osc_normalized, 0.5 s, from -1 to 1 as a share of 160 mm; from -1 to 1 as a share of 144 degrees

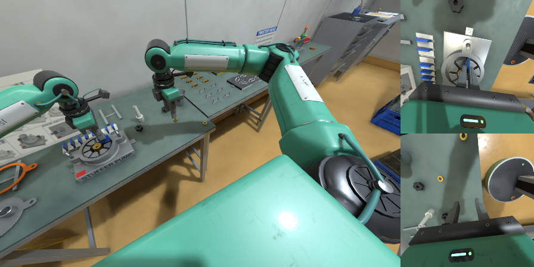R 547 -130 162, 0 0 -100, -99 -14 0, 38. L 595 149 117, -2 0 -100, -99 -15 2, 5. Base. Camera 123 -37 523, 56 -31 -77, -48 -88 0

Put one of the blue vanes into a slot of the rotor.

[0.000, 0.000, 0.000, 0.000, 0.000, 0.000, 0.31, 0.005, 0.012, -0.056, -0.003, 0.014, -0.003, 1.00, 0.000, 0.000, 0.000]
